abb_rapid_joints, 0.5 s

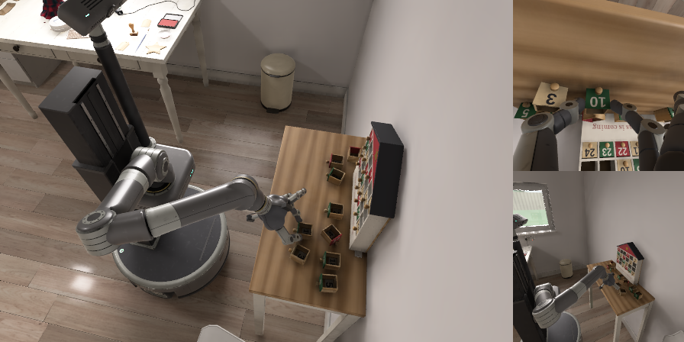R joints 86 66 104 119 -99 63 -73, 638 -108 39, 63 13 -77, -15 99 5, 41, tips 0 -35 176, 30 123 158, 0 30 178, -30 124 157. Torso joints 463. Base. Camera 627 -616 1050, -14 56 -81, 97 24 -1
MoveAbsJ [85.6,66.2,103.8,118.6,-98.7,63.3,-72.7], vmax, fine, tool0;
g_MoveTo 41.1;
Set_thumb [0.0,-34.7,175.9];
Set_index [30.3,123.2,157.9];
Set_middle [0.0,29.7,178.3];
Set_ring [-30.3,124.3,157.4];
Set_torso [463.4];
Set_base [0.0,0.0,0.0];

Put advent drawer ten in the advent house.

MoveAbsJ [85.4,66.1,105.0,117.8,-98.3,64.8,-73.6], vmax, fine, tool0;
g_MoveTo 25.8;
Set_thumb [0.0,-30.4,175.0];
Set_index [30.3,109.6,168.7];
Set_middle [0.0,24.3,176.8];
Set_ring [-30.3,110.6,167.7];
Set_torso [464.3];
